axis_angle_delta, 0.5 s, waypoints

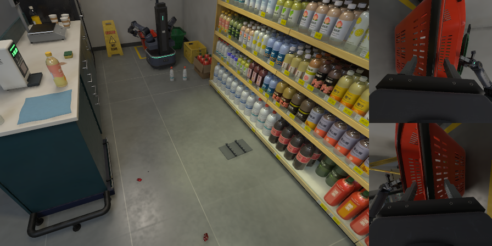R 650 -162 338, 38 73 -56, -7 -58 -81, 70. L 687 163 336, 21 -81 -55, -6 -58 82, 69. Base. Camera -3386 1214 1664, 67 -34 -66, -45 -89 0

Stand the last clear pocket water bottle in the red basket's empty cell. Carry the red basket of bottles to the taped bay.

right position: -2.7 -5.2 9.7; rotation: 0.63 0.61 0.48 0.1
left position: -1.5 5.7 9.6; rotation: 0.17 0.33 -0.93 0.1
base: 0.0 0.0 0.0
